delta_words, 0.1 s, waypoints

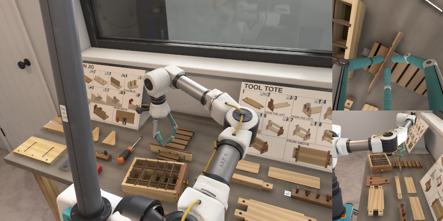R -80 751 901, 0 100 -1, 46 1 89, 20, tips 0 -16 199, 14 8 200, -14 8 199. Base. Camera 831, -5 55 83, 100 9 0

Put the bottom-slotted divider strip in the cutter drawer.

R right 2 down 2 away 4 ccw 3 open 1t500500500i500500500m500500500 B500500500
